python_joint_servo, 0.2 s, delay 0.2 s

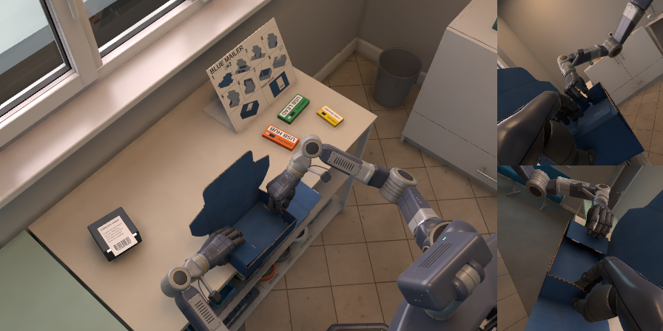R joints 31 71 -60 63 102 -85 -50, 547 -89 44, -14 20 -97, 18 97 18, 0, tips 14 38 124, 24 50 125, 6 53 125, -10 42 56, -22 42 50. L joints 35 61 -45 61 110 -90 -71, 550 119 70, 1 -56 -83, -2 83 -56, 57, tips 15 -9 124, 21 -81 125, 4 -81 126, -12 -82 122, -28 -84 109. Torso joints 356. Base. Camera 86 558 1458, 38 -41 -83, -72 -69 1
right.servo_j([0.539, 1.240, -1.045, 1.103, 1.784, -1.483, -0.870])
right.gripper.move(0.000)
right.move_thumb(0.014, 0.038, 0.124)
right.move_index(0.024, 0.050, 0.125)
right.move_middle(0.006, 0.053, 0.125)
right.move_ring(-0.010, 0.042, 0.056)
right.move_little(-0.022, 0.042, 0.050)
left.servo_j([0.611, 1.056, -0.787, 1.065, 1.919, -1.564, -1.244])
left.gripper.move(0.057)
left.move_thumb(0.015, -0.009, 0.124)
left.move_index(0.021, -0.081, 0.125)
left.move_middle(0.004, -0.081, 0.126)
left.move_ring(-0.012, -0.082, 0.122)
left.move_little(-0.028, -0.084, 0.109)
torso.move(0.356)
base.move(0.000, 0.000, 0.000)

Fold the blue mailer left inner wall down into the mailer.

right.servo_j([0.560, 1.211, -1.050, 1.146, 1.752, -1.447, -0.897])
right.move_thumb(0.016, 0.048, 0.121)
right.move_index(0.023, 0.047, 0.124)
right.move_middle(0.006, 0.048, 0.123)
right.move_ring(-0.011, 0.042, 0.056)
right.move_little(-0.022, 0.042, 0.051)
left.servo_j([0.608, 1.057, -0.787, 1.061, 1.920, -1.563, -1.246])
left.gripper.move(0.053)
left.move_thumb(0.015, -0.013, 0.124)
left.move_middle(0.004, -0.081, 0.125)
